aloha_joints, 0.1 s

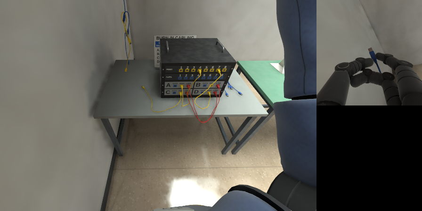R joints 132 10 -97 46 -46 -16 -118, 1138 -43 1916, 100 7 -7, 2 -85 -53, 0, tips 0 0 169, 15 26 178, -15 -24 120. Torso joints 755. Base. Head -14 46. Camera 136 -23 1571, 67 -16 -73, -24 -97 0
[2.312, 0.183, -1.688, 0.798, -0.808, -0.287, -2.066, 0.00, 0.000, 0.000, 0.169, 0.015, 0.026, 0.178, -0.015, -0.024, 0.120, 0.755, 0.000, 0.000, 0.000, -0.239, 0.806]

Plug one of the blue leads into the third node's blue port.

[2.276, 0.158, -1.698, 0.775, -0.790, -0.290, -2.067, 0.00, 0.000, 0.016, 0.157, 0.015, 0.001, 0.169, -0.015, -0.025, 0.119, 0.755, 0.000, 0.000, 0.000, -0.238, 0.806]
